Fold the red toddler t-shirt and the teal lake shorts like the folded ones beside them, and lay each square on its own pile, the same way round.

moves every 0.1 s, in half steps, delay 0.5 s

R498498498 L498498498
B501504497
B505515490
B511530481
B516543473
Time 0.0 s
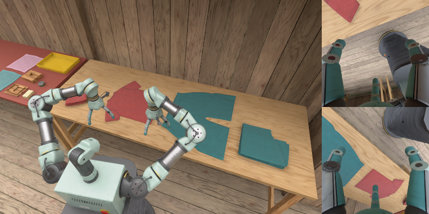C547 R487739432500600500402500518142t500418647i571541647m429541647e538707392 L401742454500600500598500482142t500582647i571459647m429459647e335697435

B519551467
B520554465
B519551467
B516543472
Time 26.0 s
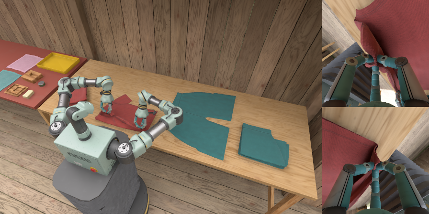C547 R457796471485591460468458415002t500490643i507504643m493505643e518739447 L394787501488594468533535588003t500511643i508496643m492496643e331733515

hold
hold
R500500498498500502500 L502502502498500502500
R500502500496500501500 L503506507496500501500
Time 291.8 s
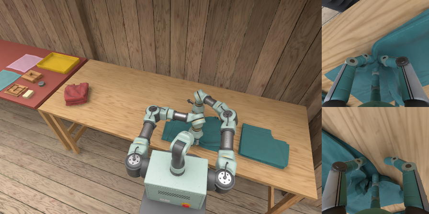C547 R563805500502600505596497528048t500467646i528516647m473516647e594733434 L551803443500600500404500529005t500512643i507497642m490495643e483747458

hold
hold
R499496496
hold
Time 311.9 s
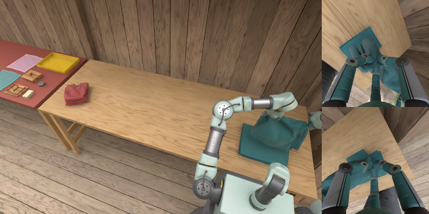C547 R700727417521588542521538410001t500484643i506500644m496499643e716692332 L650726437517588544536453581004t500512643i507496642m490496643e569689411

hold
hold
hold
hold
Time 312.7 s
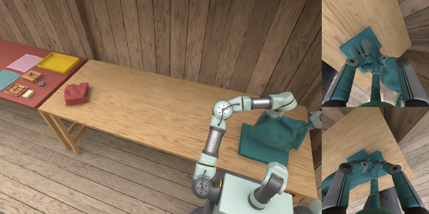C547 R700727418521588542521538410001t500484643i506500644m496499643e716693332 L649726437517588544536453581004t500512643i507496642m490496643e570689411

hold
hold
hold
hold
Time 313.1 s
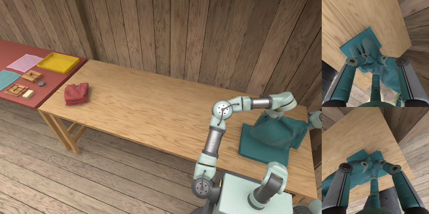C547 R700727418521588542521538410001t500484643i506500644m496499643e716693332 L649726437517588544536453581004t500512643i507496642m490496643e570689411

hold
hold
hold
hold
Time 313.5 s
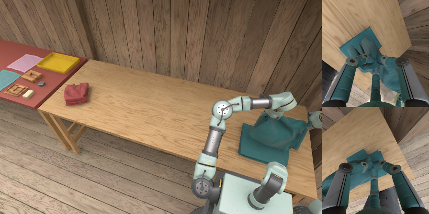C547 R699727418521588542521537410001t500484643i506500644m496499643e716693332 L649726437517588544536453581004t500512643i507496642m490496643e570689411

hold
hold
hold
hold
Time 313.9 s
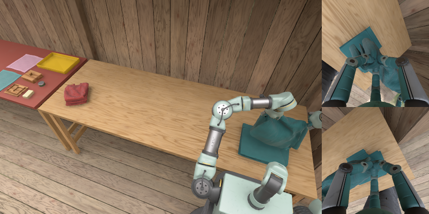C547 R700727418521588542521538410001t500484643i506500644m496499643e716693332 L649726437517588544536453581004t500512643i507496642m490496643e570689411

hold
hold
hold
hold
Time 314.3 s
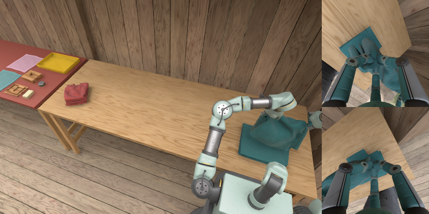C547 R700727418521588542521538410001t500484643i506500644m496499643e716693332 L649726437517588544536453581004t500512643i507496642m490496643e570689411

hold
hold
hold
hold
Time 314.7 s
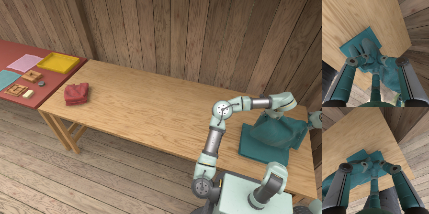C547 R700727418521588542521538410001t500484643i506500644m496499643e716693332 L649726437517588544536453581004t500512643i507496642m490496643e570689411

hold
hold
hold
hold
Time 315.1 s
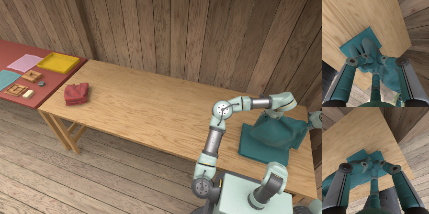C547 R700727418521588542521538410001t500484643i506500644m496499643e716693332 L649726437517588544536453581004t500512643i507496642m490496643e570689411

hold
hold
hold
hold
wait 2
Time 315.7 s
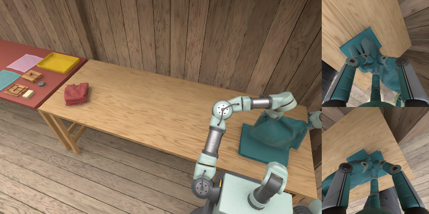C547 R700727418521588542521538410001t500484643i506500644m496499643e716693332 L649726437517588544536453581004t500512643i507496642m490496643e570689411

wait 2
R499496508 L497498508
R499496518500500498500 L499498518502500498500
R502496531503500496500 L502500531
R504496539505500497500 L504498541504500499500
R508498546507500497500 L505498549506500499500
R511498552507502497500 L508496554507500497500
R510498554507502497500 L508498556507500497500
R510498556507500497500 L508500558507502497500
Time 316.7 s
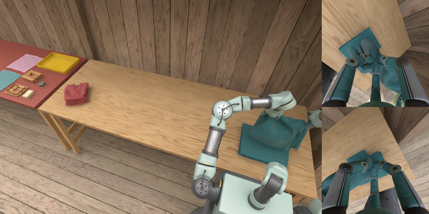C547 R700727420521588542522537410001t500484643i506500644m496499643e715693333 L649727440517588544535452581004t500512643i507496642m490496643e570689411

R508500554508500497500 L506500555508502497500
R508500554508500497500 L506500553508500497500
R509500550508500497500 L507500551509500495500
R509498550508500497500 L507500551509500495500
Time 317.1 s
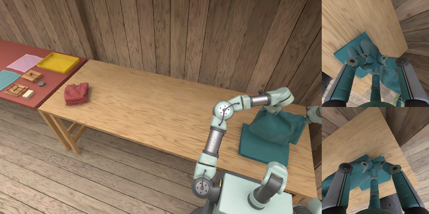C547 R702727429523587544522540411001t500484643i506500644m496499643e713693338 L651727449518586547535450579004t500512643i507496642m490496643e572691412

R509500548509500495500 L507500550509500495500
R509500548509500495500 L507502550508500497500
R511504548509500495500 L507504550508500497500
R511504550510500497500 L507504550511500495500
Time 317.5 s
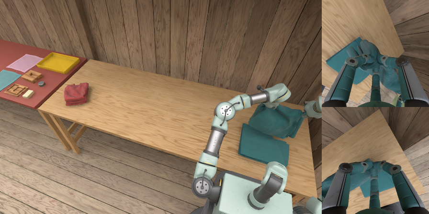C547 R704728440525584548522543413001t500484643i506500644m496499643e710695345 L653727460519584551534446577004t500512643i507496642m490496643e574694413

R511506550511500495500 L507506550511500495500
R509506550511500495500 L507508550511500495500
R510508546511500495500 L507508548511500495500
R508508544511500495500 L506510543511500495500
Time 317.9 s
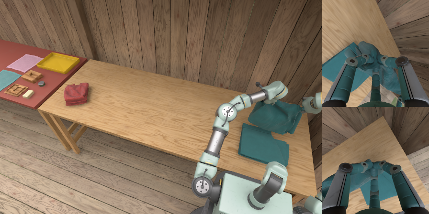C547 R706728450526581552523547415001t500484643i506500644m496499643e708697351 L655728470521581554533442574004t500512643i507496642m490496643e577698414

R509510538509500495500 L504510539508500497500
R505510533508500497500 L505512533508500497500
R506512527507500497500 L504512527507500497500
R505516521 L503514521507500497500
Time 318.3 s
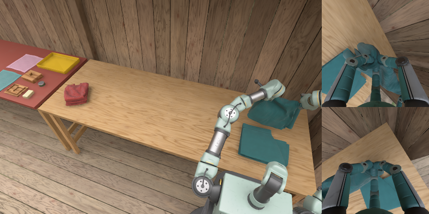C547 R709730459528577557524552418001t500484643i506500644m496499643e705701357 L657730480523577559532436570004t500512643i507496642m490496643e581702415

R504522515504500499500 L500522514
R501528510504500499500 L501528510504500499500
R501534508504500499500 L499536508
R499538506 L499540504
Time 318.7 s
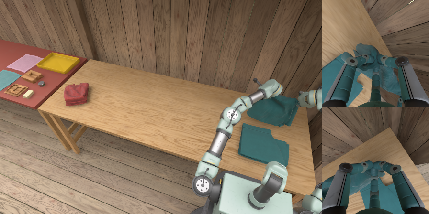C547 R711733467529574561525555421001t500484643i506500644m496499643e703704362 L659732488525573563530432567004t500512643i507496642m490496643e585706415

R499528504 L498528502502500498500
L496512499
hold
hold
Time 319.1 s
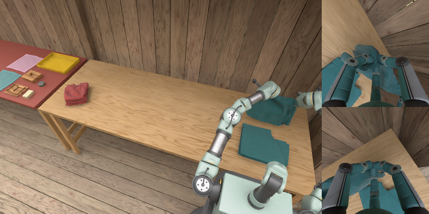C547 R712737470530572563526557422001t500484643i506500644m496499643e703708364 L660737491525572565530430565004t500512643i507496642m490496643e586710416

hold
hold
hold
hold
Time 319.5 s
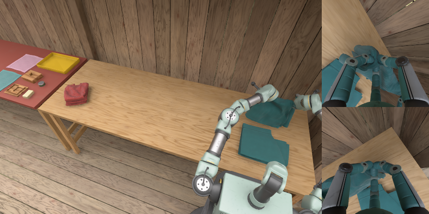C547 R713742472530571563526557422001t500484643i506500644m496499643e705711365 L661742492526571566529429565004t500512643i507496642m490496643e585713418

hold
hold
R496510497 L494510497
R496526497 L494526497
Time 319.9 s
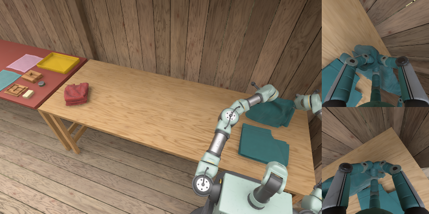C547 R713742471530571563526558422001t500484643i506500644m496499643e705711365 L660742492526571566529429565004t500512643i507496642m490496643e584713419

R497536493 L495536495
R495534489 L494534489498500500500
R492530483498500500500 L490532482498500502500
R489528478496500501500 L487528478496500501500
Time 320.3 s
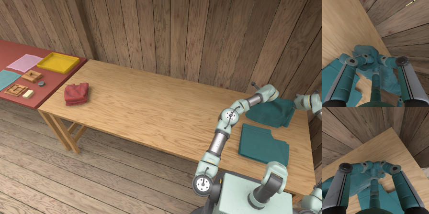C547 R713742471530571563526557422001t500484643i506500644m496499643e705711365 L661742492526571566529429565004t500512643i507496642m490496643e584713418

R487524476 L485524476
R487522476496500501500 L485520476496500501500
R488516474496500501500 L486518474
R488512472496500501500 L486514472496500501500
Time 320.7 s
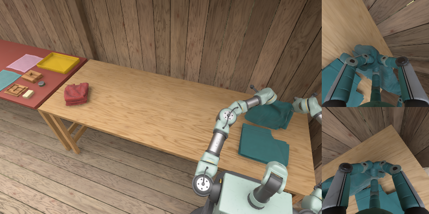C547 R712749471530572563526557422001t500484643i506500644m496499643e707714364 L660749491526571565529430565004t500512643i507496642m490496643e582716420

R486508470496500501500 L484510469496500501500
R484508467496500501500 L486508468493500503500
R485506465496500501500 L484508467
R485508465495500503500 L483508465496500501500
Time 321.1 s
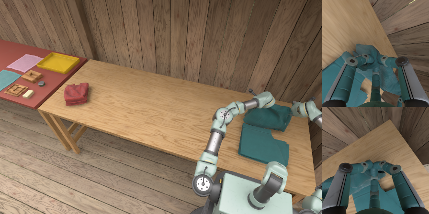C547 R711754467530573561526556421001t500484643i506500644m496499643e709715362 L658754487525573564530432567004t500512643i507496642m490496643e578717423

R483508465495500503500 L483506465496500501500
R483508465494500501500 L483506465494500501500
R485508465494500501500 L485508465
R484508467 L485510465496502501500
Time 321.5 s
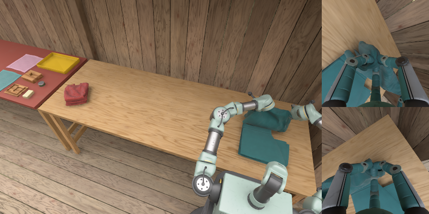C547 R709757461529575559525554419001t500484643i506500644m496499643e712715359 L656757482524575561531434569004t500512643i507496642m490496643e575716424

R484508467498500502500 L484510467495502503500
R484510467496500501500 L484510467
R484510467496500501500 L484510467496500501500
R486510468 L484510467
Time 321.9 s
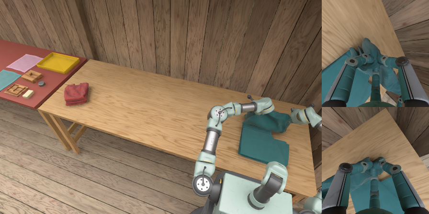C547 R706759455528577557524551418001t500484643i506500644m496499643e714714355 L654759476523577559531436571004t500512643i507496642m490496643e572715425

R486510468498500502500 L484510469496500501500e489512506
R484512467496500501500 L484510469
R486510472 L486510472
R487508476 L488510474498500502500
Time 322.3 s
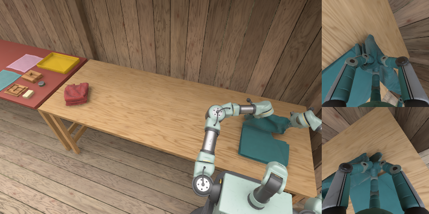C547 R704761449527579555524550417001t500484643i506500644m496499643e716714352 L652761470523579557533439572004t500512643i507496642m490496643e569714425

R491506480 L489508478
R492504483498500502500 L492504483
L494500489
hold
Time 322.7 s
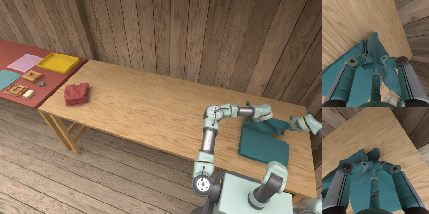C547 R702764444527580553523548416001t500484643i506500644m496499643e718714350 L649764464522580556533440573004t500512643i507496642m490496643e566715426

R496496497
hold
hold
R493502491500500498500 L495500493498498500500
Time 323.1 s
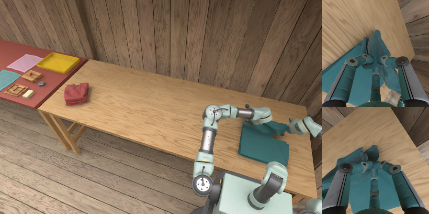C547 R701766440526581552523547415001t500484643i506500644m496499643e720715348 L648766461522581555534441573004t500512643i507496642m490496643e565715427

R490506484 L490506486
R485514476 L487514476
R484518469 L484518469
R483522463 L483522463498500500500
R483522461498500500500 L481522461
R483522461 L482524459
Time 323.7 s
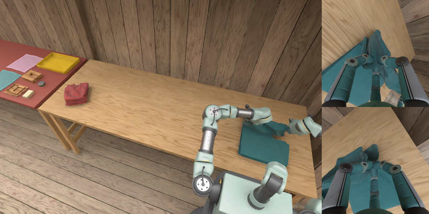C547 R700766440526581552523547415001t500484643i506500644m496499643e720715348 L648766460521581555533441574004t500512643i507496642m490496643e565715427

R481524461 L483522461
R481524461 L483522461
R483524461500500502500 L483522461498500500500
R483522463 L481522461
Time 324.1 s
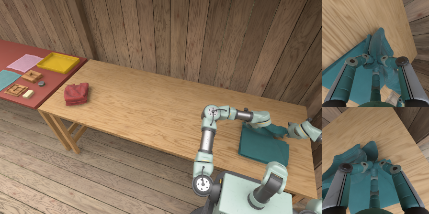C547 R698770435526581552524547415001t500484643i506500644m496499643e721716345 L646769456521581554533442574004t500512643i507496642m490496643e563715427

R483522463 L481522461
R483522463e505506493 L483522461
R483522463 L483524463
R483522463 L483524463500500502500
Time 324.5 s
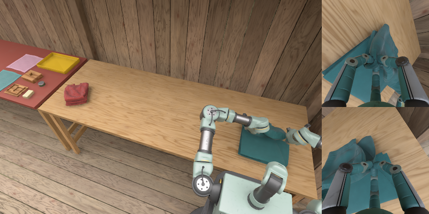C547 R695775428526581552523546415001t500484643i506500644m496499643e723718343 L643774449521582554533442575004t500512643i507496642m490496643e562717428

R483522463 L483522463
R483522463 L483520463
R485522463 L483522463
R485522465 L483522465
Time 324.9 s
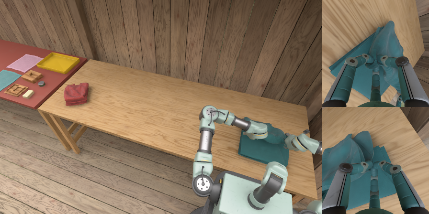C547 R693780421526582551523547415001t500484643i505500644m496499643e725720340 L641779442521582553533443575004t500512643i507496642m490496643e561718429

R485520465 L485522465
R484520467 L485520465
R484518469 L486518468
R488516474 L488514474
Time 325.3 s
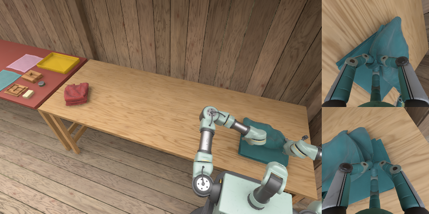C547 R690784415526582552523547415001t500484643i505500644m496499643e726721339 L638784435521582553533443575004t500512643i507496642m490496643e562720429

R491510480 L491510480
R494504487 L492506487
hold
hold
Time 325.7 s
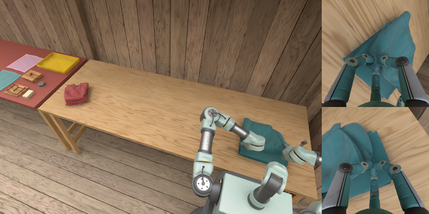C547 R688789409526582552523547415001t500484643i505500644m496499643e727723338 L636788429521582553533443575004t500512643i507496642m490496643e563721429

hold
hold
R497498495498502500500 L496498497498502500500
R497500492 L495500493
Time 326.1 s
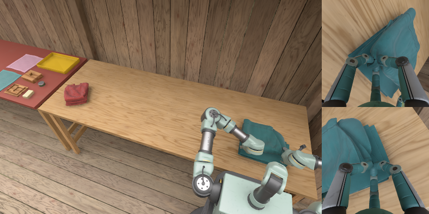C547 R686791405526582551523547415001t500484643i505500644m496497642e728725337 L634791425521582553533443575004t500512643i507496642m490496643e565723429

R496502487496502499500 L495502489498502502500
R496502483 L496504485498502502500
R497504481496502501500 L496504483498502502500
R497504481 L496506483498502502500
R495506481498502502500 L496506485496502501500
R495506481498502502500 L496506485
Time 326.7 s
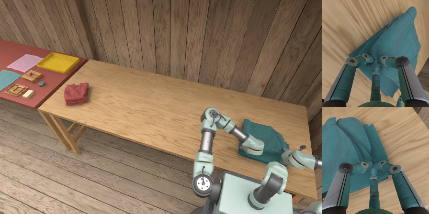C547 R686792404526582550522546414001t500484643i505500644m496497642e728725338 L634791425521582553534443575004t500512643i507496642m490496643e564723429

R495506481496502501500 L496506485496502501500
R495506481 L496506483
R496504483498502500500 L496504485498502502500
R496502485498502500500 L495504489
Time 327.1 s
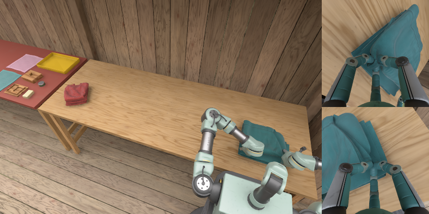C547 R686793401526584548521544413001t500484643i505500644m496497642e728725337 L634793422521583551535445576004t500512643i507496642m490496643e565724429

hold
L497500495
hold
hold
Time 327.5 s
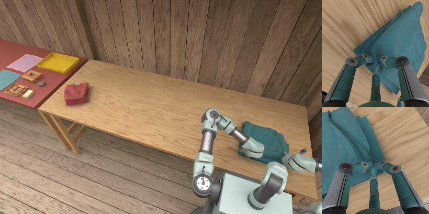C547 R685795398526585547520543412001t500484643i505500644m496497642e728726336 L634794420521585549536447576004t500512643i507496642m490496643e566725429

hold
Rt500517491i473488478m524490480 Lt500482489i478513482m525512481
Rt500510497i486495490m512497492 Lt500491496i489506493m514506492
Rt500498502i506507501m492508502 L498496500t500505502i506496502m497496501
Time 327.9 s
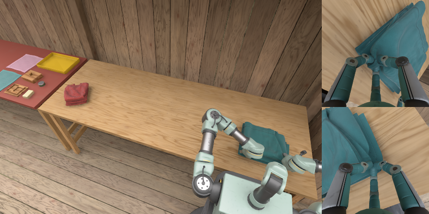C547 R685795397526585546519542411001t500484643i505500644m496497642e729726336 L633795419521585549537447576004t500512643i507496642m490496643e567725429

Rt500494503i513510502m486512504 L498494500t500510503i512493504m491493503
R498494500t500489503i518512502m481515504 L498492500t500515503i517490504m486490503
R498492500i513508502m487511503 L498492500t500515502i514492503m486491503
R498492500t500494501i508505501m492506501 L498492500t500511501m491495501
R498492498t500497500 L498492500i505497500m495497500
R498492498t500497500i503502500m497502500 L498492498t500503500i504498500m496498500
R501492496m498501500e501492496 L496492497
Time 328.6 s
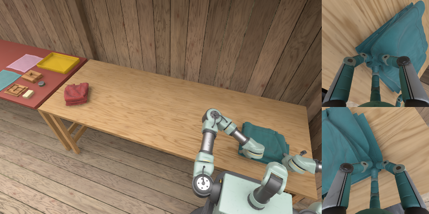C547 R685795396526585546519542411014t500482645i512506645m488505645e729726336 L633795419520585549537447576018t500518645i514492645m486492645e567725429

R501490494498500500500i501501500 L495490495498500500500m498499500
R501486492496500501500 L493486493494500501500
R501478490491500505500 L489480490490500503500
R502470488487500506500 L487474490487500504500
